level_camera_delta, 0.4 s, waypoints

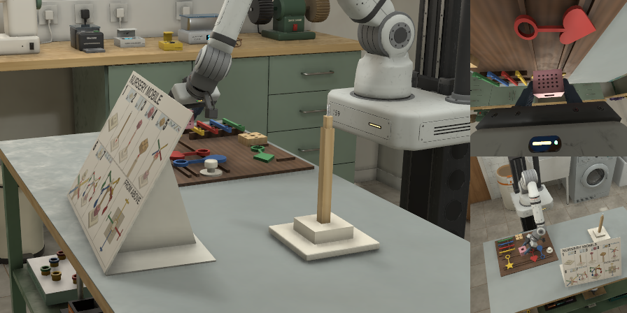R -129 437 1909, -37 71 60, -85 0 -53, 54. Base. Camera 1338, 0 27 96, 100 -1 0

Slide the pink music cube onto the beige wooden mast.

R568443374500475500489 B500500500
